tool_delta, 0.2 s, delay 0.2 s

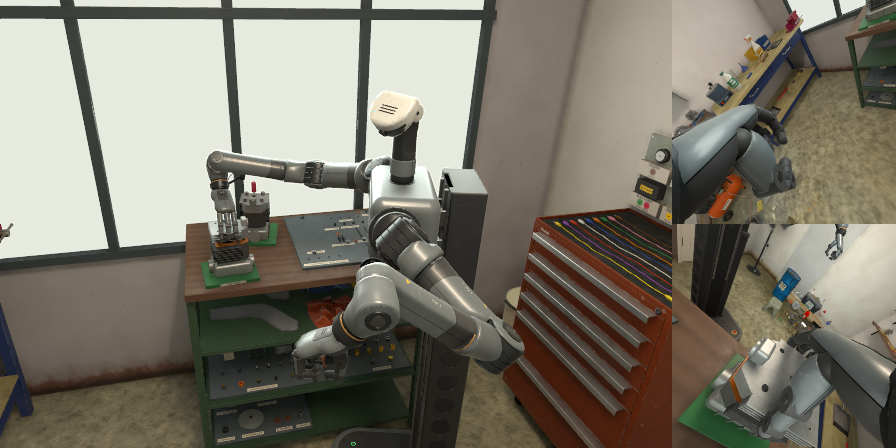R -359 775 1591, -2 100 0, 34 0 -94, 96, tips 17 -15 120, 30 111 120, 6 111 123, -18 111 120. L -21 672 741, 0 100 0, 97 0 -25, 10, tips 18 -28 107, 26 -65 109, 6 -44 75, -13 -40 67. Camera 957, 1 43 90, 100 -2 0

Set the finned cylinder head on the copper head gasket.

R498501497500500500498t498522503i502480505m499486502r499489503 L499502500500500500501t500500500i500500500m500500500r500500500
